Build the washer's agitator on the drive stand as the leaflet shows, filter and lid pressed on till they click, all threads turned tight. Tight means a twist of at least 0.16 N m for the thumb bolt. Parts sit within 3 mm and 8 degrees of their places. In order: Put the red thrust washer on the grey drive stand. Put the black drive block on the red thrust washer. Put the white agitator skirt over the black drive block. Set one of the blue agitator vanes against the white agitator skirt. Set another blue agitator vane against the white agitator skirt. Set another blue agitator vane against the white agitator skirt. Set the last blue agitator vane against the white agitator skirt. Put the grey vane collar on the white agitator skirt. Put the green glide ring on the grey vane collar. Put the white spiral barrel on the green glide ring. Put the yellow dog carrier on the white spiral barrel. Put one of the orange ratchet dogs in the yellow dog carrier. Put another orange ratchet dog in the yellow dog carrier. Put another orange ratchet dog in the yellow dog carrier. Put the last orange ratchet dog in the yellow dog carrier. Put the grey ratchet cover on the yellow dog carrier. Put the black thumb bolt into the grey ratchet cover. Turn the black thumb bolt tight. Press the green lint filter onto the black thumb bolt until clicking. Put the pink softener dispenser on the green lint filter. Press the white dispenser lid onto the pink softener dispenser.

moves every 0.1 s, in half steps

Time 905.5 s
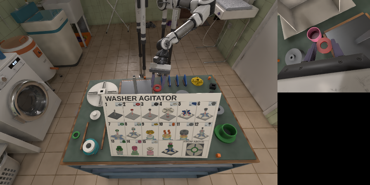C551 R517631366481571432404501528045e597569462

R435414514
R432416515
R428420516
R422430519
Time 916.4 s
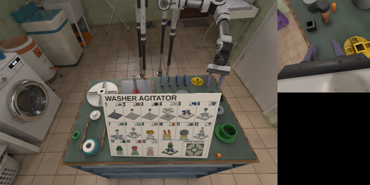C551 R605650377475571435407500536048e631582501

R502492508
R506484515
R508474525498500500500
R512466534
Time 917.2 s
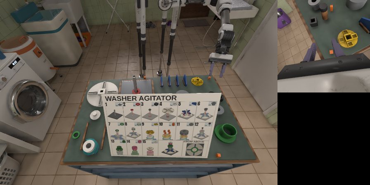C551 R608640388476571433406500534048e636571515

R505480536500472500500
R487504499502468500500e479430474
R476524463502468501500e483490447
R475530447500472502500e490536441
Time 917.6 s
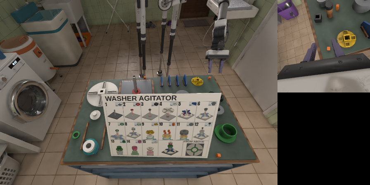C551 R608638392491571430401500513048e634559513

R482526453498478500500e492544450
R489514472498486500500e495530470
R495506489500494500500e500518490
Re499504496
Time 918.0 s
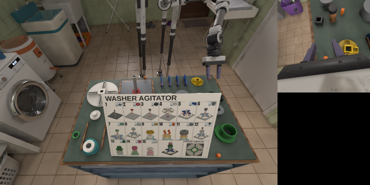C551 R605642385498571429400500502048e633565506

hold
hold
hold
R502490489500504500500
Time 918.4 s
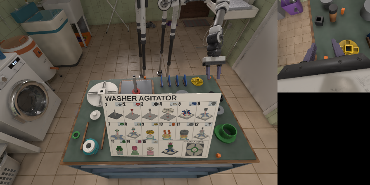C551 R605642385499571430400500502048e632565506

R504478474500510500500
R507462451500518500500
R511454434500526500500
R514466421500530498500
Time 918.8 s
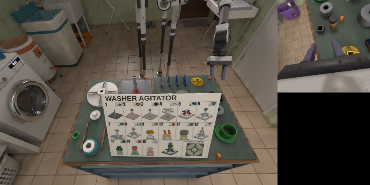C551 R606635376491571430401500513048e629560500

R512494423498532500500
R507532436500528500500
R502558450500522500500
R494564460500514498500
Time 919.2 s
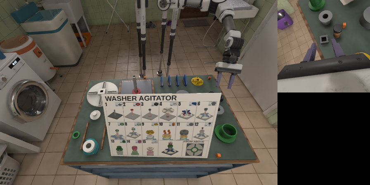C551 R608639363477571433405500532048e626579490

R491556465
R490542467498502500500
R489532472
R493520481
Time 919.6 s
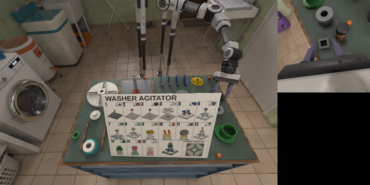C551 R606648357475571434406500535048e621588483

R495510489
hold
hold
hold
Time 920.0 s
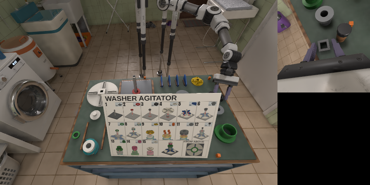C551 R605650355475571434406500535048e619589482

R500500500500500500460
R500500500500500500460
R500500500500500500460
R500500500500500500460
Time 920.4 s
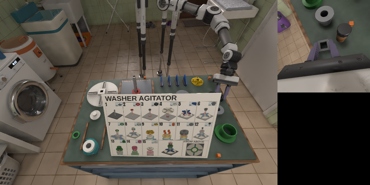C551 R605650355475570434406500535031e619589482

hold
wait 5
R500492500
R500482502
R500466510500498500500
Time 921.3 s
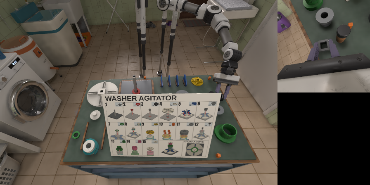C551 R605648355475570434406500535031e620588482

R499454523500496500500
R494444545500492500500
R485442565500488500500
R470444577500484500500
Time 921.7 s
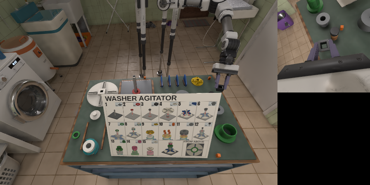C551 R604637365480570432404501528031e626575490

R452446580500484500500
R429452573502486501500e496392536
R415456564502488501500e497432530
R405462550502488501500e505482519
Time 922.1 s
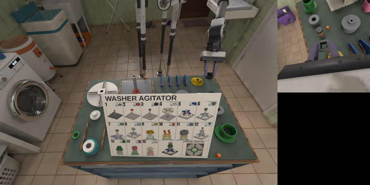C551 R589627379487571430402500518031e627554499

R401462541500490500500e501496506
R395464532500490500500e491494488
R391466527500492500500e481486474
R388470521500492500500e476492461
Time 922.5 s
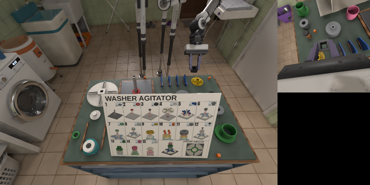C551 R568620386492571430401501512031e625552497

R388474515500494500500e478516452
R387478511500494500500e469524440
R388478507500494500500e458508436
R386478503500494500500e444490431
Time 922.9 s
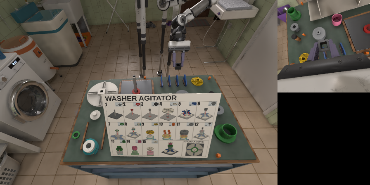C551 R546615388495571429400501508031e619554486

R385478499e433490428
R386482495500496500500e427490429
R387484491500496500500e419492431
R386486487500496500500e414494433
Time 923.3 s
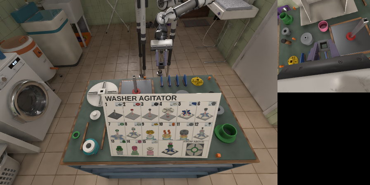C551 R522611387498571429400501504031e604552472

R385486483e408500436
R387490476500498500500e403502441
R392494469498498500500
R399496457498498500500
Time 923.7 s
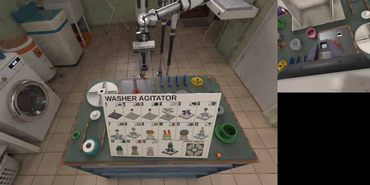C551 R500610381499571429400501503031e585552459

R412500452
R436502456
R461502468
R484502483
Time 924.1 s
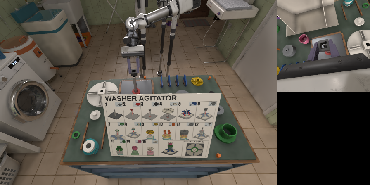C551 R488610373499571429400501502031e570556453

R496500493
hold
hold
R500504500500498500500
R500508500
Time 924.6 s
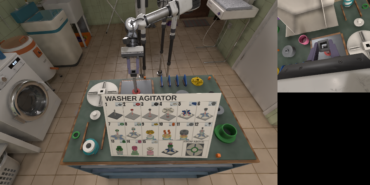C551 R488610372499570429400501502031e569557453

R500516500
R500524500
R500538500
R500550500
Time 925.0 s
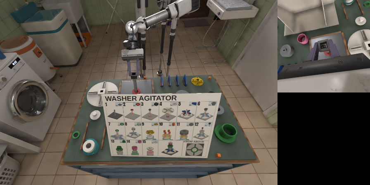C551 R488615372500570429400501502031e569559452

R500560500
R500566500
R502572500
R500572500
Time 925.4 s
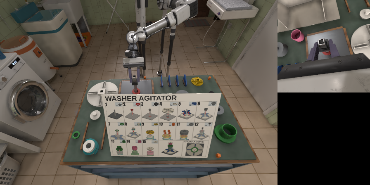C551 R488626372500570429400501502031e568566451

R500570500e495532495
R500566500e493530496
R500556500
R502546500
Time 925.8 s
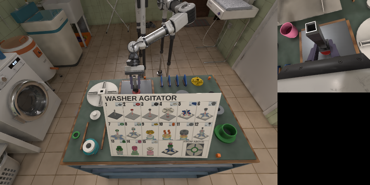C551 R488640373500570429400501502031e567573450

R500526500
R500512500
R500504500
hold
